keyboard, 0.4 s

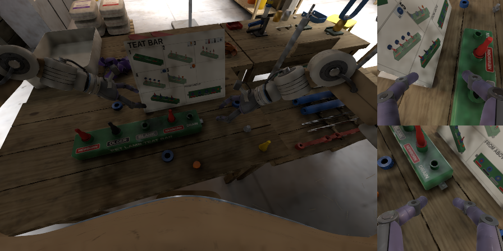R 126 426 337, -61 76 20, 31 -1 95, 41, tips 0 -29 146, 0 29 146. L -196 406 391, 61 72 34, 49 0 -87, 73, tips 0 45 146, 0 -45 147. Base. Head 0 57. Camera 542, 0 84 54, 100 0 0

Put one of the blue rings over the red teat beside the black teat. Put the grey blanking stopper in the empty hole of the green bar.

B 0 18 -4.3
